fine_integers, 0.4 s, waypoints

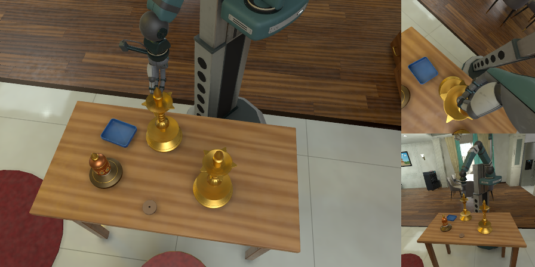R 49 -482 291, 37 -47 -80, -49 63 -60, 6, tips 26 42 119, 21 58 122, 4 67 124. Base. Camera 566 -775 1033, -35 35 -87, 67 74 2
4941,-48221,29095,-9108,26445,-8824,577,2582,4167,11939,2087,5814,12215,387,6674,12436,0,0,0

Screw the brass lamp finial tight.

5357,-48210,29132,-9147,26422,-8835,1947,1735,2991,12291,2082,6477,12441,417,6884,12425,1,0,1
